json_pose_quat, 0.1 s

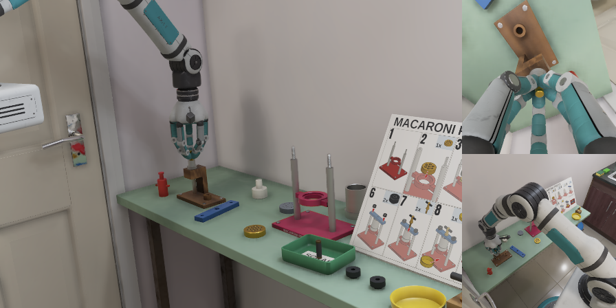R 663 19 131, -4 3 -100, 10 99 3, 6, tips 0 -10 146, 10 -3 146, 6 9 146, -7 9 146, -11 -3 147. Camera -460 -1169 542, 71 66 -25, 66 -75 -9
{"arm": {"position": [0.663, 0.019, 0.131], "rotation": [0.020, -0.051, -0.998, -0.016], "gripper": 0.006, "thumb": [0.000, -0.010, 0.146], "index": [0.010, -0.003, 0.146], "middle": [0.006, 0.009, 0.146], "ring": [-0.007, 0.009, 0.146], "little": [-0.011, -0.003, 0.147]}}

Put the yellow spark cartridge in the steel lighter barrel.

{"arm": {"position": [0.663, 0.020, 0.126], "gripper": 0.000, "thumb": [0.000, 0.000, 0.140], "index": [-0.004, 0.003, 0.137], "middle": [-0.002, -0.004, 0.137], "ring": [0.000, -0.004, 0.137], "little": [0.005, 0.002, 0.137]}}
